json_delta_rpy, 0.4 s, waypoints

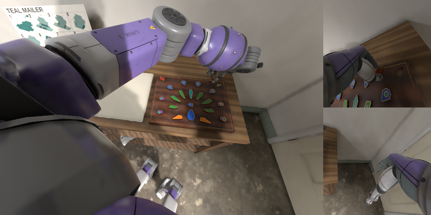R 402 -360 341, 0 0 -100, 99 -17 0, 96, tips 15 -12 123, 21 106 124, 4 106 125, -13 107 122. L 637 72 73, -1 0 -100, -64 -77 1, 7, tips 15 -31 124, 16 -61 125, 6 -45 63, -10 -43 56. Base. Head 37 62. Camera 137 39 516, 38 29 -88, 61 -79 0

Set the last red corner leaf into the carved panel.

{"right": {"position": {"x": -0.2, "y": 0.2, "z": 0.5}, "rotation": {"roll": 0.1, "pitch": 0.0, "yaw": 0.0}}, "left": {"position": {"x": 27.1, "y": -45.0, "z": -14.5}, "rotation": {"roll": -0.1, "pitch": -0.7, "yaw": -0.5}, "grip": 0.00, "thumb": {"thumb_x": 2.1, "thumb_y": -16.9, "thumb_z": -6.0}, "index": {"index_x": 2.7, "index_y": 16.9, "index_z": -6.0}, "ring": {"ring_x": 0.0, "ring_y": 0.0, "ring_z": -0.1}}, "base": {"forward": -0.1, "left": 0.0, "turn_left": 0.0}, "head": {"pan": -0.1, "tilt": -0.1}}
